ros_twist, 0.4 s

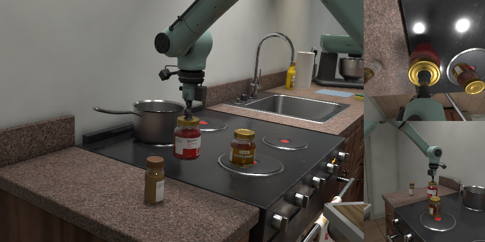R 592 -547 153, 0 0 -100, -59 -81 0, 0. Camera 799 440 411, -18 -95 -25, -98 17 5

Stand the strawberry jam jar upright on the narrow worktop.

twist: {linear: {x: 0.177, y: 0.104, z: 0.014}, angular: {x: 0.00, y: 0.00, z: 0.00}}
gripper: {position: 0.000}
